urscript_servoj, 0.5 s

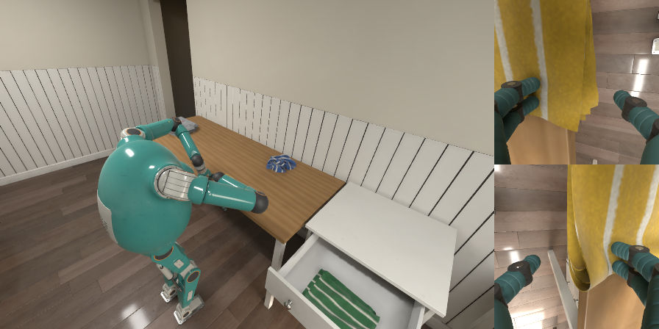R joints 61 47 -78 124 41 -84 87, 372 -112 804, 34 1 -94, 93 9 34, 79, tips 0 -49 146, 12 45 147, -12 48 146. L joints 86 46 -104 122 -130 64 -77, 376 105 803, 30 -3 -95, -95 8 -30, 82, tips 0 50 145, 12 -47 146, -12 -50 146. Torso joints 488. Base. Camera -255 -828 1666, 62 59 -52, 71 -70 5
servoj([1.0606, 0.8188, -1.3560, 2.1698, 0.7082, -1.4638, 1.5206]) # right
rq_move(96) # right
set_thumb([0.000, -0.049, 0.146]) # right
set_index([0.012, 0.045, 0.147]) # right
set_middle([-0.012, 0.048, 0.146]) # right
servoj([1.4976, 0.8063, -1.8175, 2.1282, -2.2764, 1.1223, -1.3443]) # left
rq_move(90) # left
set_thumb([0.000, 0.050, 0.145]) # left
set_index([0.012, -0.047, 0.146]) # left
set_middle([-0.012, -0.050, 0.146]) # left
set_torso([0.488])
set_base([0.000, 0.000, 0.0000])

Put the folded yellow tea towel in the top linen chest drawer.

servoj([1.0548, 0.8172, -1.3621, 2.1822, 0.6816, -1.4713, 1.5334]) # right
rq_move(115) # right
set_thumb([0.000, -0.044, 0.146]) # right
set_index([0.012, 0.040, 0.147]) # right
set_middle([-0.012, 0.041, 0.146]) # right
servoj([1.4940, 0.8059, -1.8207, 2.1412, -2.2916, 1.1340, -1.3302]) # left
rq_move(108) # left
set_thumb([0.000, 0.046, 0.145]) # left
set_index([0.012, -0.044, 0.146]) # left
set_middle([-0.012, -0.044, 0.147]) # left
set_base([0.000, 0.000, -0.0002])
